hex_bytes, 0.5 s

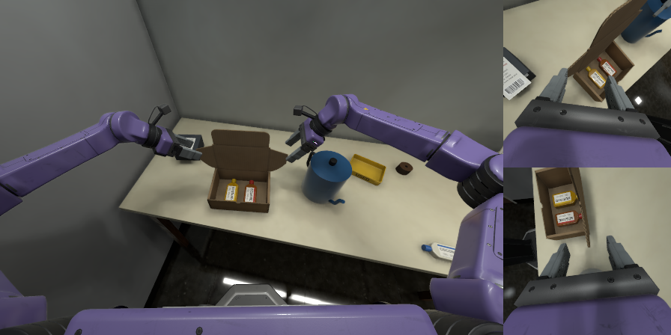R 139 485 456, -53 85 5, 8 -1 100, 70. L -201 461 438, 64 71 30, 54 -13 -83, 70. Base. Camera 703, 0 79 61, 100 0 0

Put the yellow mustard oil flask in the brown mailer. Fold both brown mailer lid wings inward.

8008008008008008004297515CC84155D7ECB93423800800800
